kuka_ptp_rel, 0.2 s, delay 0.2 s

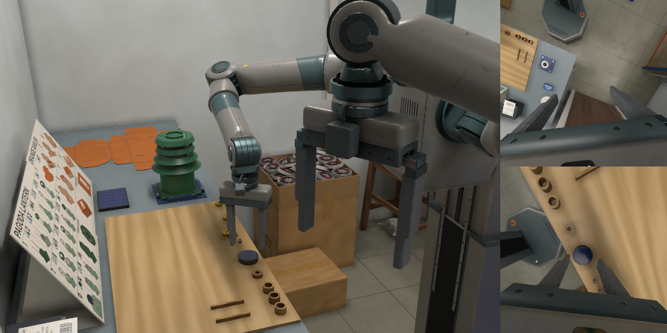R joints 84 39 -111 126 -109 73 32, 449 -169 61, -1 0 -100, 85 -53 0, 68. L joints 126 72 -100 106 -72 110 -111, 478 479 437, 0 0 -100, -54 84 0, 128. Torso joints 764. Base. Camera 748 1001 770, -24 -90 -38, -96 26 -2

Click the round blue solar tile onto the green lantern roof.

; hold
